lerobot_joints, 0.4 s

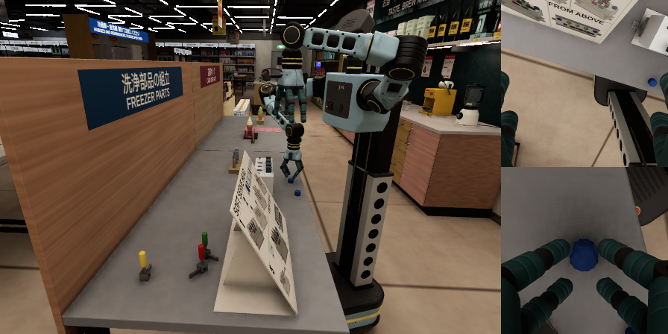R joints 83 31 -124 128 -120 66 145, 268 -88 863, 0 0 -100, -78 63 0, 20, tips 19 -18 131, 19 18 131, -19 18 131, -19 -18 131. L joints 139 55 -123 93 -63 98 -57, 466 305 1230, 0 0 -100, 0 -100 0, 112, tips 19 66 131, 19 -66 131, -19 -66 131, -19 66 131. Torso joints 781. Base. Camera 806 1121 1375, -25 -91 -34, -97 26 2
{"right_j1.pos": 82.8, "right_j2.pos": 30.9, "right_j3.pos": -123.7, "right_j4.pos": 127.7, "right_j5.pos": -120.2, "right_j6.pos": 65.8, "right_j7.pos": 144.5, "right_grip.pos": 18, "right_thumb_x.pos": 18.6, "right_thumb_y.pos": -18.5, "right_thumb_z.pos": 131.1, "right_index_x.pos": 18.6, "right_index_y.pos": 18.1, "right_index_z.pos": 131.0, "right_middle_x.pos": -18.6, "right_middle_y.pos": 18.1, "right_middle_z.pos": 131.0, "right_ring_x.pos": -18.6, "right_ring_y.pos": -18.1, "right_ring_z.pos": 131.0, "left_j1.pos": 139.3, "left_j2.pos": 54.5, "left_j3.pos": -122.6, "left_j4.pos": 93.3, "left_j5.pos": -63.0, "left_j6.pos": 98.2, "left_j7.pos": -57.1, "left_grip.pos": 100, "left_thumb_x.pos": 18.6, "left_thumb_y.pos": 66.1, "left_thumb_z.pos": 131.0, "left_index_x.pos": 18.6, "left_index_y.pos": -66.1, "left_index_z.pos": 131.0, "left_middle_x.pos": -18.6, "left_middle_y.pos": -66.1, "left_middle_z.pos": 131.0, "left_ring_x.pos": -18.6, "left_ring_y.pos": 66.1, "left_ring_z.pos": 131.0, "t1.pos": 781.1, "forward.pos": 0.0, "left.pos": 0.0, "turn_left.pos": 0.0}

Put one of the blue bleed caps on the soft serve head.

{"right_j1.pos": 80.2, "right_j2.pos": 30.1, "right_j3.pos": -124.8, "right_j4.pos": 124.8, "right_j5.pos": -122.4, "right_j6.pos": 64.4, "right_j7.pos": 144.2, "right_grip.pos": 15, "right_thumb_x.pos": 18.6, "right_thumb_y.pos": -16.8, "right_thumb_z.pos": 131.2, "right_index_x.pos": 18.6, "right_index_y.pos": 16.8, "right_index_z.pos": 131.0, "right_middle_x.pos": -18.6, "right_middle_y.pos": 16.8, "right_middle_z.pos": 131.0, "right_ring_x.pos": -18.6, "right_ring_y.pos": -16.8, "right_ring_z.pos": 131.0, "left_j1.pos": 139.4, "left_j2.pos": 54.5, "left_j3.pos": -122.6, "left_j4.pos": 93.4, "left_j5.pos": -63.0, "left_j6.pos": 98.2, "left_j7.pos": -57.1, "left_grip.pos": 100, "left_thumb_x.pos": 18.6, "left_thumb_y.pos": 66.1, "left_thumb_z.pos": 131.0, "left_index_x.pos": 18.6, "left_index_y.pos": -66.1, "left_index_z.pos": 131.0, "left_middle_x.pos": -18.6, "left_middle_y.pos": -66.1, "left_middle_z.pos": 131.0, "left_ring_x.pos": -18.6, "left_ring_y.pos": 66.1, "left_ring_z.pos": 131.0, "t1.pos": 781.2, "forward.pos": -0.1, "left.pos": 0.1, "turn_left.pos": 0.0}
